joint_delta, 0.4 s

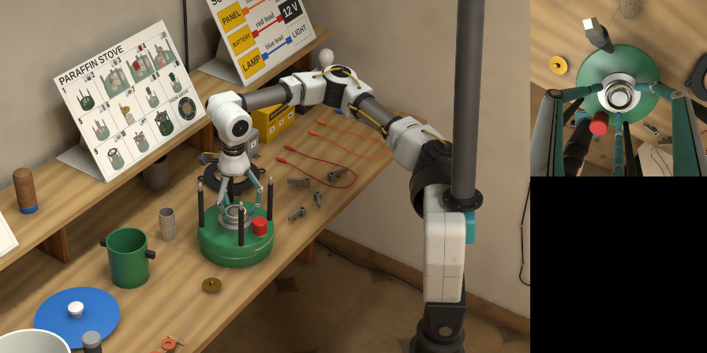R joints 106 49 -94 91 -84 94 -26, 572 -218 119, -1 -1 -100, -38 -93 2, 68, tips 0 -41 200, 35 20 199, -35 20 200. Torso joints 260. Base. Camera 250 1509 1534, 11 -80 -59, -99 -15 2

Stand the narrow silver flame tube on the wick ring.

R513455526418482473465498t500501500i499499500m501499500 B500500500
